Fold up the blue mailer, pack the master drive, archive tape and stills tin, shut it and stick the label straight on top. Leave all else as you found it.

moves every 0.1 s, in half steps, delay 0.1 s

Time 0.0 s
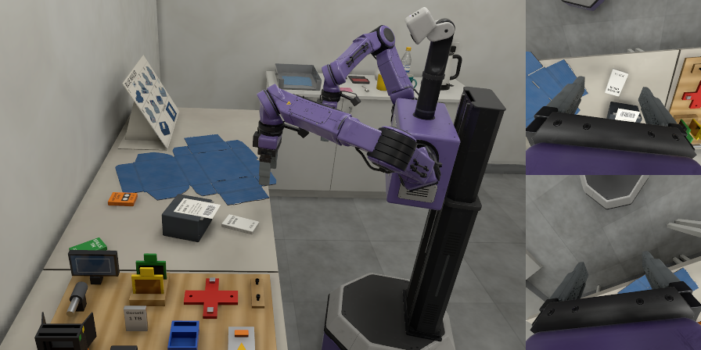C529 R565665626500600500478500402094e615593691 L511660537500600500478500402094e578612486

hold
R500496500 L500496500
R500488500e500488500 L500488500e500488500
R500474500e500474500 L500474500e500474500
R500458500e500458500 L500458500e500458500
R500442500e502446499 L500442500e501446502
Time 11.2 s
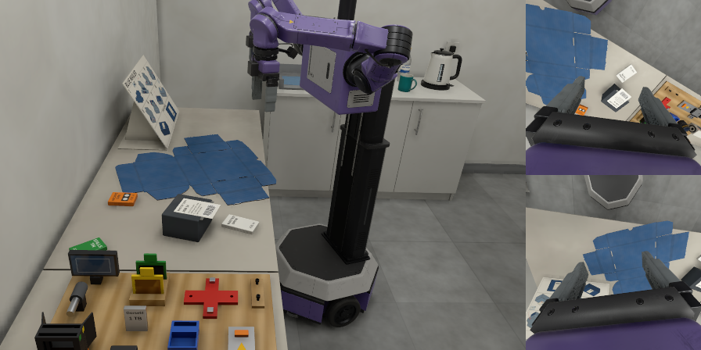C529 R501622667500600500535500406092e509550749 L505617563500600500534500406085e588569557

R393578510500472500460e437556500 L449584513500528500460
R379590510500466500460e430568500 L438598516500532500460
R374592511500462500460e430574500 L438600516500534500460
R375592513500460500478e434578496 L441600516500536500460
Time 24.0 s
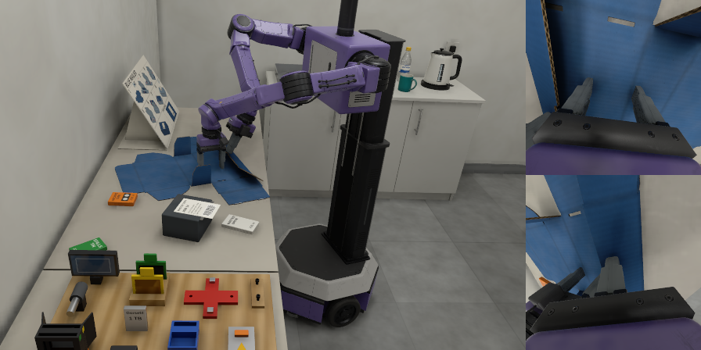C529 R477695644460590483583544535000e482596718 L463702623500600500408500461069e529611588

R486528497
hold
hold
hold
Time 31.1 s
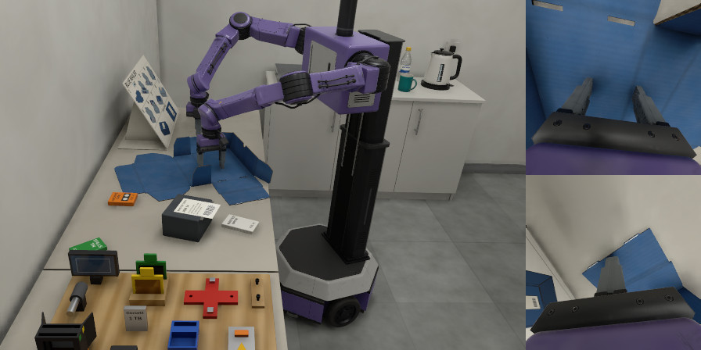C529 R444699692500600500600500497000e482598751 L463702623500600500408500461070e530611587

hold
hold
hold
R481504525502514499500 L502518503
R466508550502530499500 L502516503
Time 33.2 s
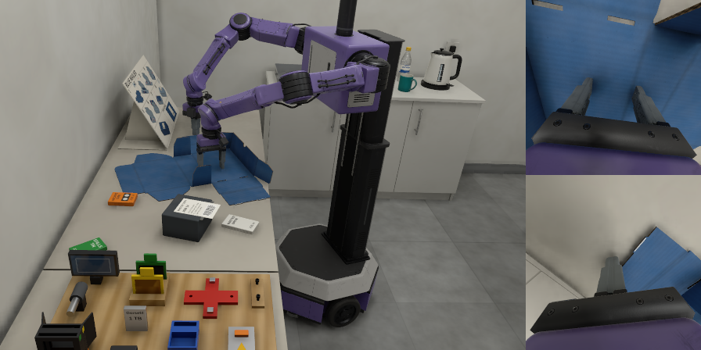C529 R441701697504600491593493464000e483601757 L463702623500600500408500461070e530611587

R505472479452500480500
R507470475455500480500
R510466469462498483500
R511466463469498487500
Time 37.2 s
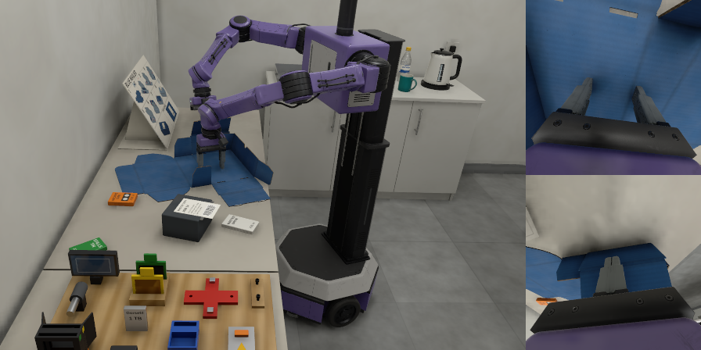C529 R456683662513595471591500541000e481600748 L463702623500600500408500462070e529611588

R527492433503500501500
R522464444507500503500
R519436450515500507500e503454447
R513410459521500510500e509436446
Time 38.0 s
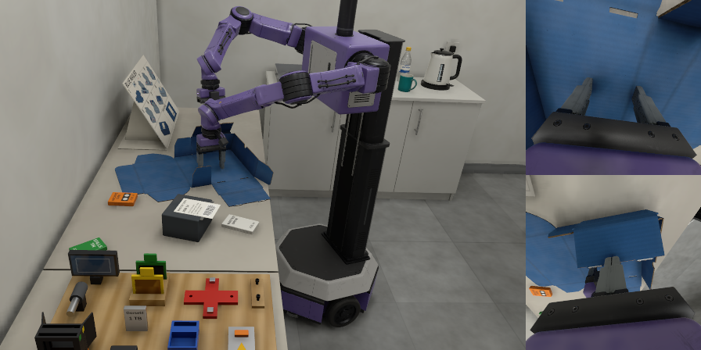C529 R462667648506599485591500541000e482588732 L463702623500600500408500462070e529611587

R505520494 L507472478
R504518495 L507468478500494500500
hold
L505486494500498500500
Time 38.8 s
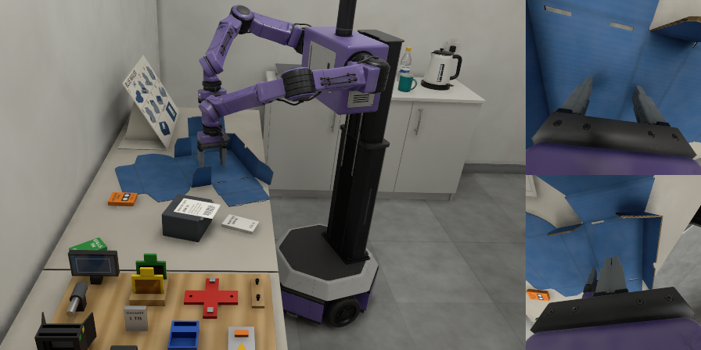C529 R463669647505599489591500541000e482588729 L464698620500600500409500459070e531607584

hold
R503500501
R504498502
R506498501
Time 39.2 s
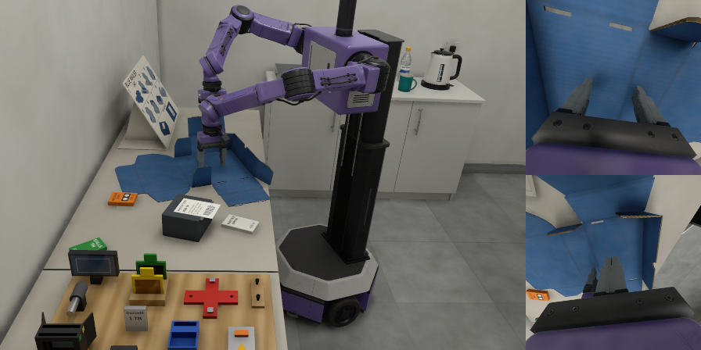C529 R463669647505599489591500541000e482588729 L464698620500600500409500459070e531607584

hold
hold
hold
hold
R503510493503502501540 L517462493500502500460
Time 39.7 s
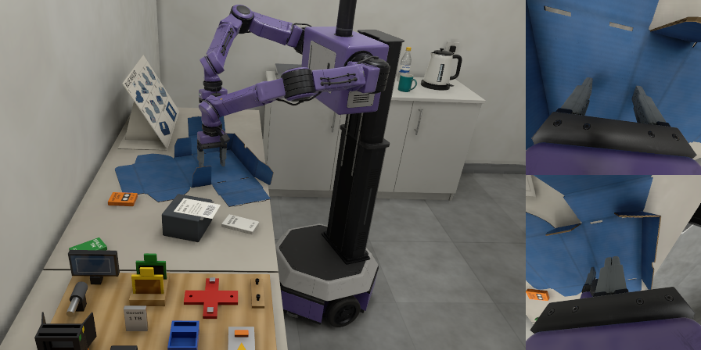C529 R464669647505599489591500541000e482588729 L464698620500600500409500459070e531607584

R507524488504504502540 L534426486500504500460e530450455
R514542481508504504540 L561400483500502500460
R519558475512502507540 L585400486500502500463
R525576466517502508539e507530425 L601422492
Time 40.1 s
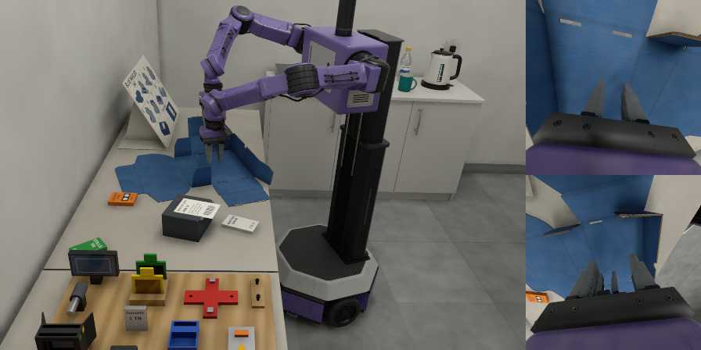C529 R465673645504600491592500540070e482589725 L469689618500600500408500461015e536598577

R529590461517500508500e509544414 L611446496
R525600459513500505500e510556423 L625468502498500501500
R521606464e509564436 L636480504497500507500
R515602473 L643492507495500513500e580466443
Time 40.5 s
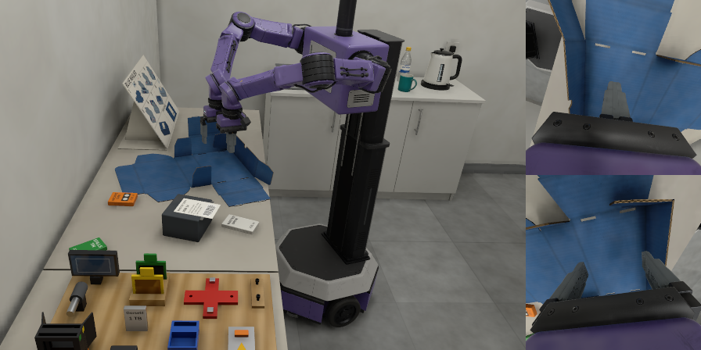C529 R468686639501600500592499539094e484596712 L485680617499600499408498461000e547590567

R510592483 L644506508492500520500e578474447
R506572491 L630530506488500525500e559492459
R502558496 L609552500488500528500e540510470
R500544500 L578572490488500528500e518530480
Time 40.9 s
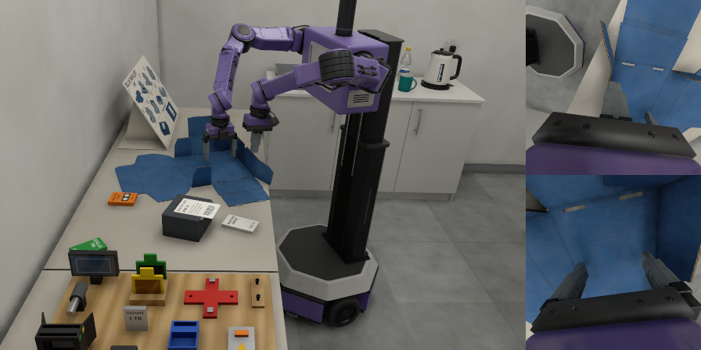C529 R470699637500600501592499539094e484604708 L506681618488599495409487461000e557587560

R500536500 L551584482490500524500e506546484
R498524501 L530588472492500517500
R498524501500500500500 L516584463497500509500
L502562446499500503500
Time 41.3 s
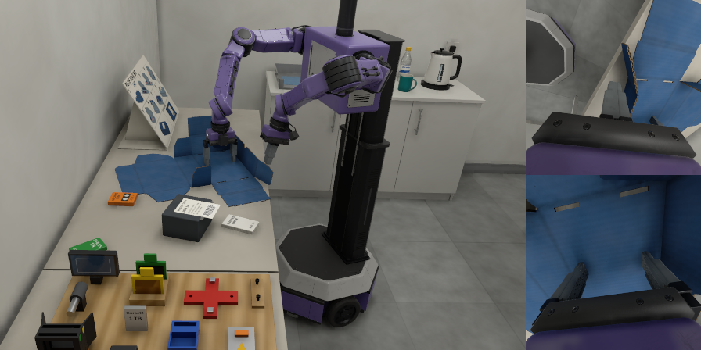C529 R470702636500600500592500539094e485606707 L514693615476596489411473462000e557594558

L489536435503500498500
L471514430504500495500
L458506435503500493500
L441502446504500492500e506496498
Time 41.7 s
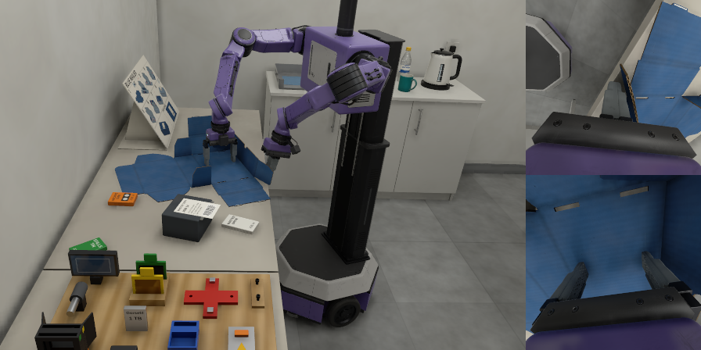C529 R470702636500600500592500539094e485606707 L513699606476597490411474462000e563596555

L431502460505500489500e487498506
L424502477505500487500
L421500494506500484500
L423500514509500484500
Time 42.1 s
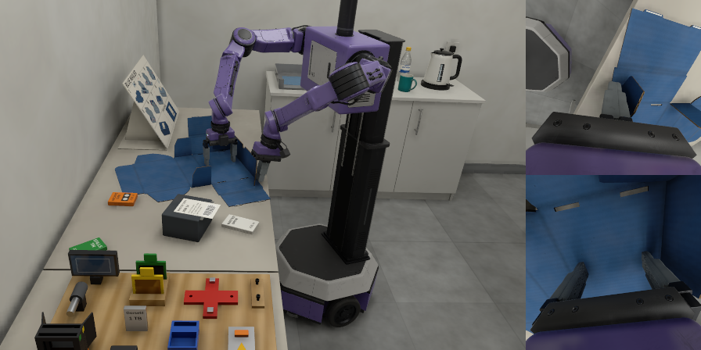C529 R470702636500600500592500539094e485606707 L504699600481598492410480462000e559595557

L428500533512500482500
L441500548518500480500
L454500556522502475500
L467500561526502475500e462528526
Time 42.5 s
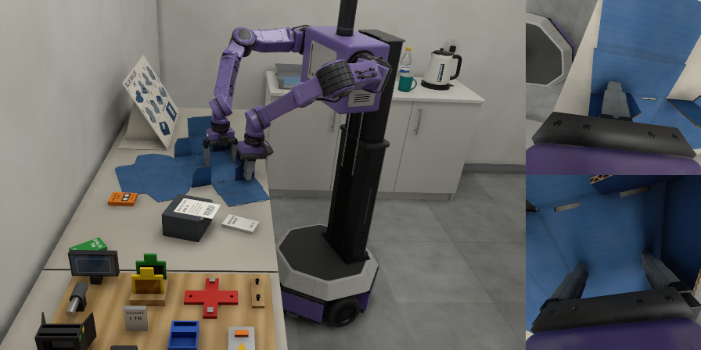C529 R470702636500600500592500539094e485606707 L494699604491600498408491461000e550596562

L481500564527502472500e469532521
L494502558524502474500
L504500548520502476500
L509502538515502483500
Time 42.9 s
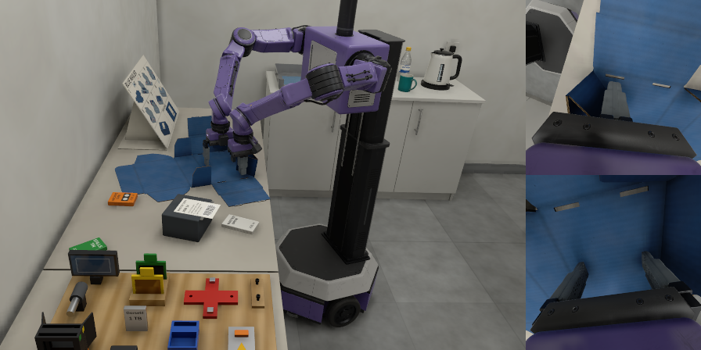C529 R470702636500600500592500539094e485606707 L492699613503600509408507461000e546600565

R500522500 L506502527
R500518500 L489504512503498508500
R500514500 L468502495500498524500
L447502468500496532500
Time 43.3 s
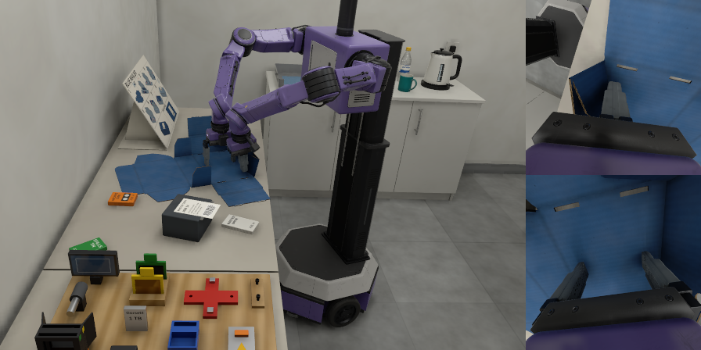C529 R470702636500600500592500539094e485606707 L492699618508599515408513463000e545601566

L438502441502496528500
L446500414499494516500e526510477
L463498392495488506500e529506475
L496498377488478496500e538496471
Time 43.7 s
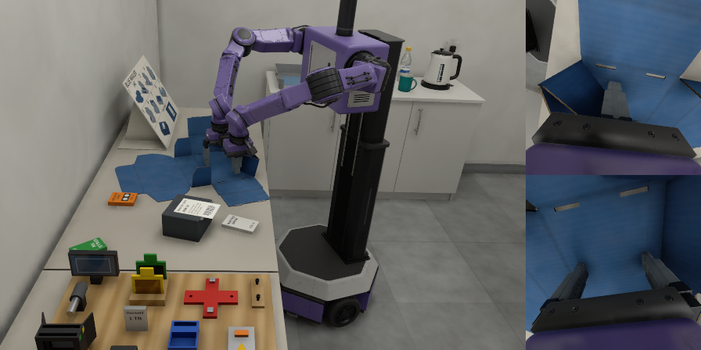C529 R470702636500600500592500539094e485606707 L484699610495599515408501460000e549602563

L523498368483466490500e540488470
L544502363482458488500
L554504363482452488500
L559506363484450491500
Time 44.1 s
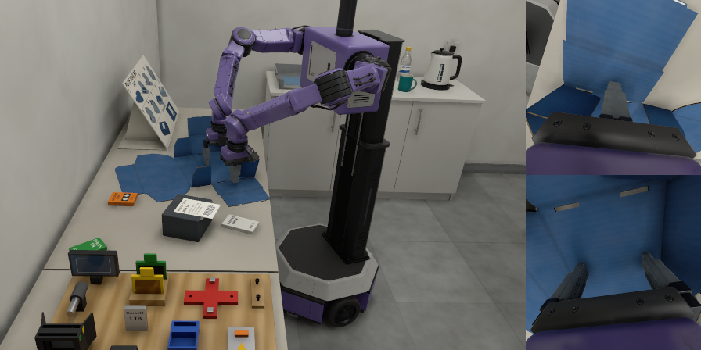C529 R470702636500600500592500539094e485605707 L486698593496600508414501448000e554600560

L558508368487450492500e562490467
L541506401492462496500
hold
L509504474499490498500
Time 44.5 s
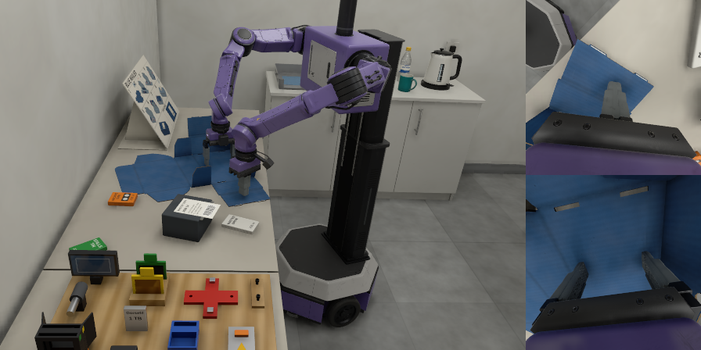C529 R470702636500600500592500539094e485605707 L495699572499600500432500427000e564598554

L502502492
hold
hold
hold
hold
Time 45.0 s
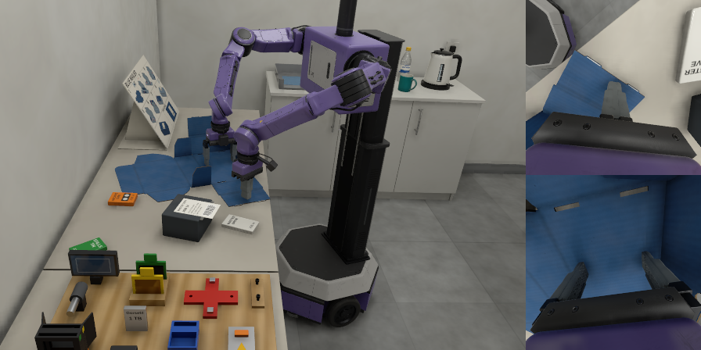C529 R470702636500600500592500539094e485605707 L496699570500600500433500425000e564598554

L496504498
hold
L496504498
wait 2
L511504470500484500500
L524508447500468500500
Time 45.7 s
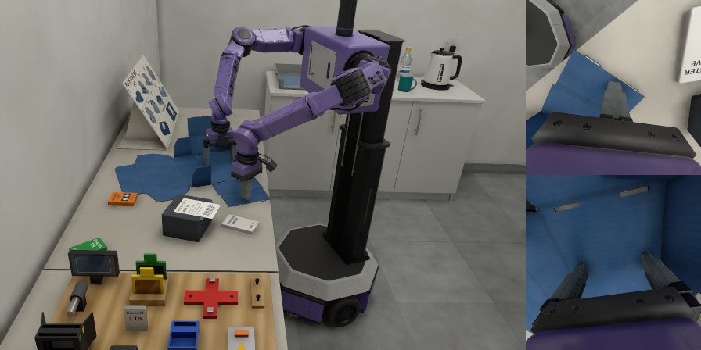C529 R470702636500600500592500539094e485605707 L496699570500600500434500425000e564598554

L526516443500454500500
L519522458500450500500
L508526480500456500500
L501522494500464500500e496508501
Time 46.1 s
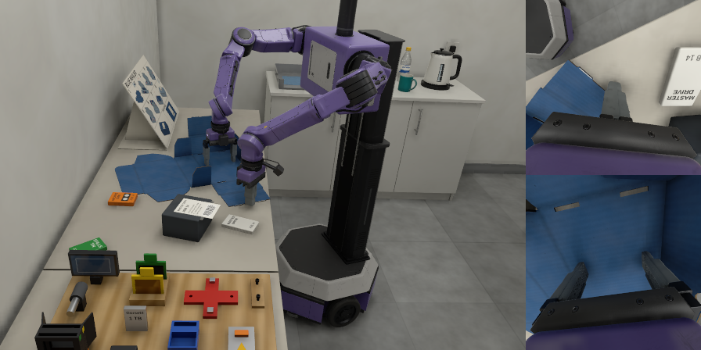C529 R470702636500600500592500539094e485605707 L499701563499600500451500413000e567598552

L497516507
L493508512500488500500
L491508516
L491506518502498499500
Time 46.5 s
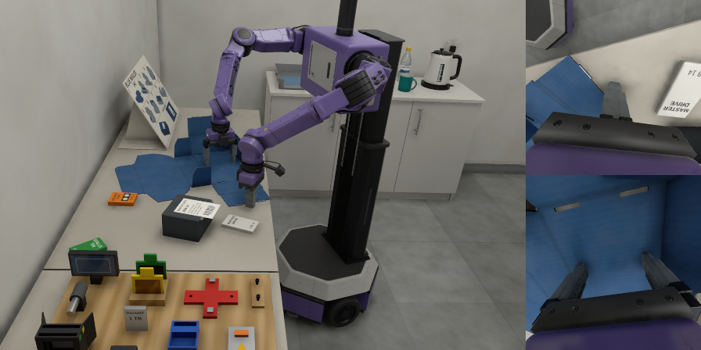C529 R470702636500600500592500539094e485605707 L499703563500600499463499407000e566599553

R500514500 L491502516
L492498513
L492494513506500501500
L492490513511502505500
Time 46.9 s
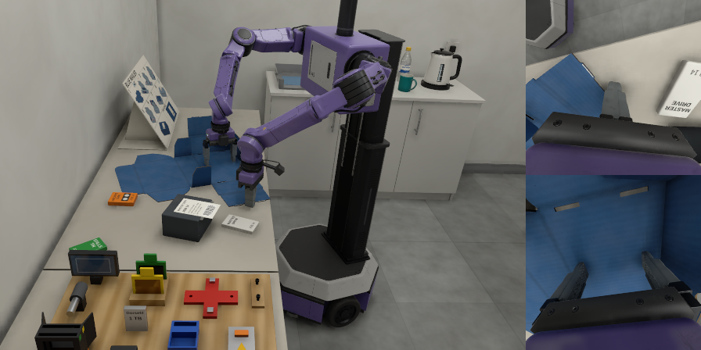C529 R470702636500600500592500539094e484605707 L499703564500600499464499407000e566599553

L492484513523502509500
L493482512533502513500
L493478512541500518500
L493476515548500520500
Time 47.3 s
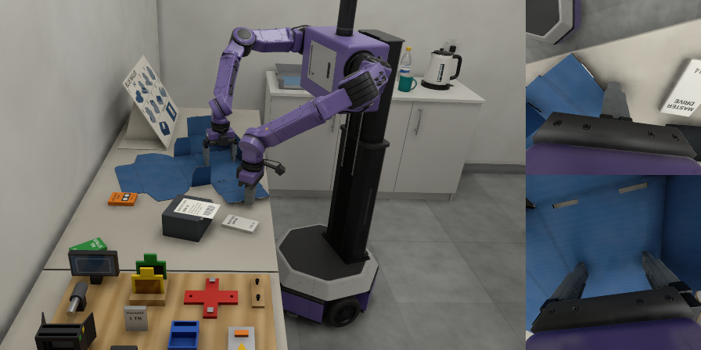C529 R470702637500600500592500539094e484605707 L499700565495599512463509408000e571600551

L489472520548500520500
L487468523546504522500
L483466528536516521500
L481466532526528524500
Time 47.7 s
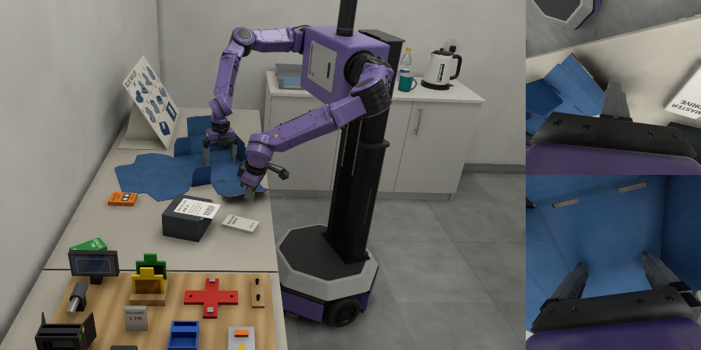C529 R470702637500600500592500539094e484605707 L498696567485593534460526412000e579604548

L477468537513540525500
L476474543503546525500e506510498
L478482542495548525500
L480490538493550525500
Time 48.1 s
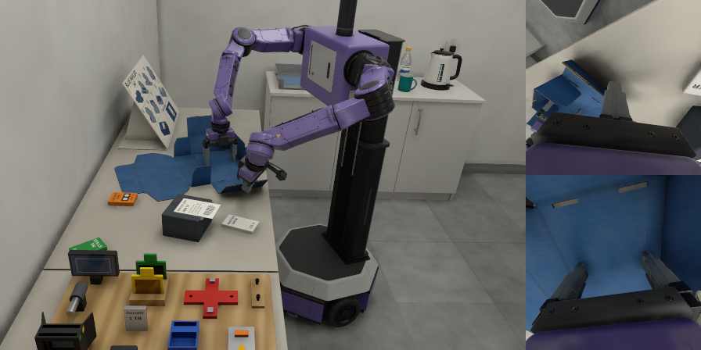C529 R470702637500600500592500539094e485605707 L495691573482589541440523424000e580605548

L483502531490550521500
L485512527487550521500
L486524522484550519500
L489534520482550517500
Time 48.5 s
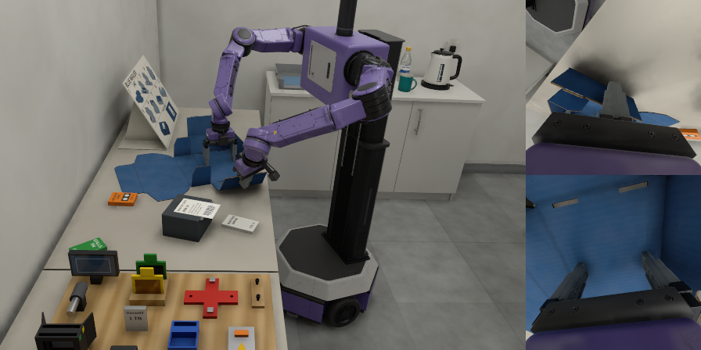C529 R470702637500600500592500539094e485605707 L493692577482590540421511440000e578606548

L491540518480546514500
L492540517482538510500
L493526525487528506500
L489512534
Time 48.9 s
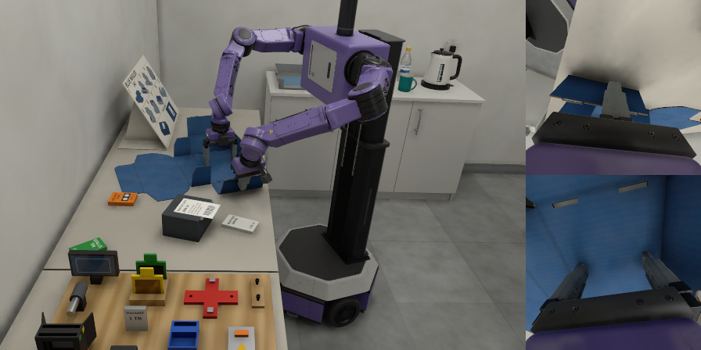C529 R470702637500600501592500539094e484606707 L492694577483592535410500457000e575606549

L484488547494510499500
L480466562
L471438561494502499500e477474509
L470434566496500498500
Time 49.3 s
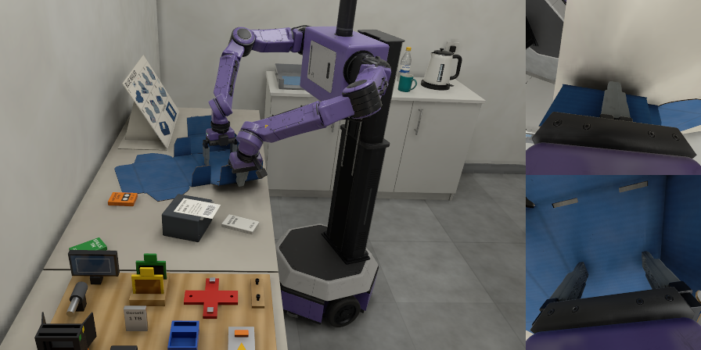C529 R470702637500600500592500539094e485605707 L489691585485593533408500461000e571604550

L464446575495500496500
L462460579495500496500
L460478580493500497500
L464490578493500497500
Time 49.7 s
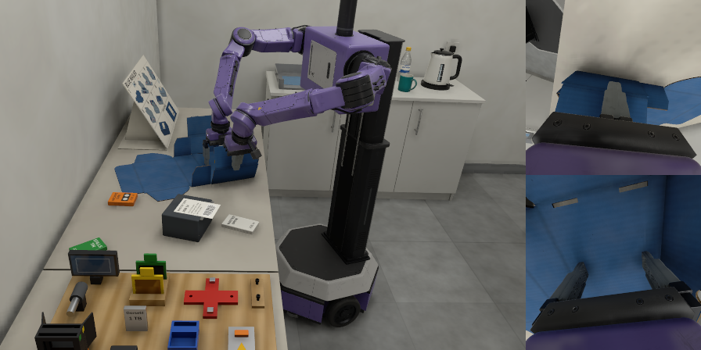C529 R470702637500600500592500539094e485605707 L485684595487594531408500461000e567600552

L466496571
L469490565
L472464555496500498500e464482525
L476432546493500497500e469466526
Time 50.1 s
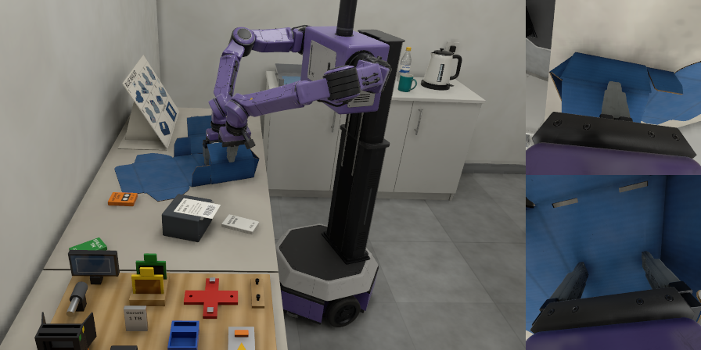C529 R470702637500600500592500539094e485605707 L480681607488595528408500460000e556597558

L475408534488500493500
L476402521484500491500
L481426511485500493500
hold
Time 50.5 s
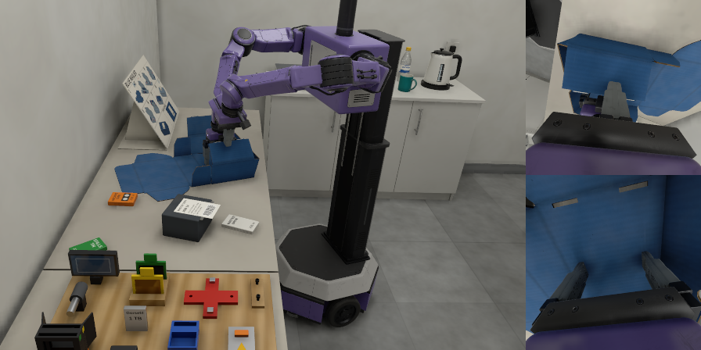C529 R470702637500600500592500539094e485605707 L477669611490597522408500460000e553591561

hold
hold
hold
hold
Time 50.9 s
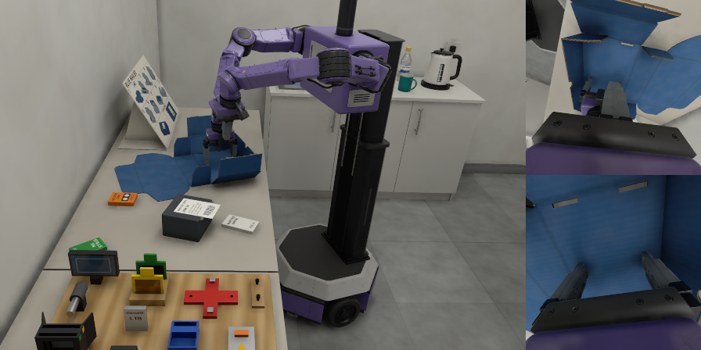C529 R470702637500600500592500539094e485605707 L476665611492598519408500460000e552587564

R500518500 L470492470489500495540
R500522500 L443486442479500490540
L417494411469500487540e438506555
L411514398468500485540
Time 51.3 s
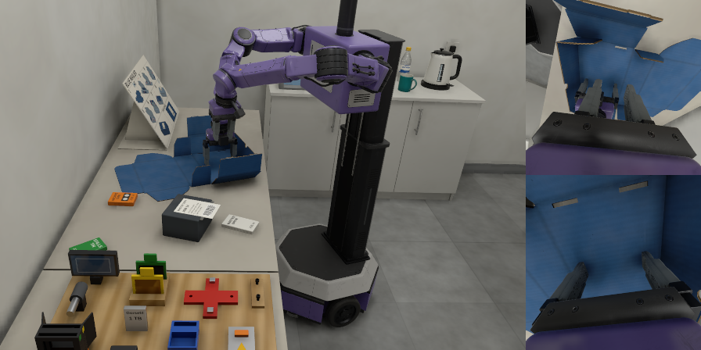C529 R470702637500600500592500539094e485606707 L471664605495599511408500460059e547586568

L420552407475500488535
L436586425
L456614450
L470626470
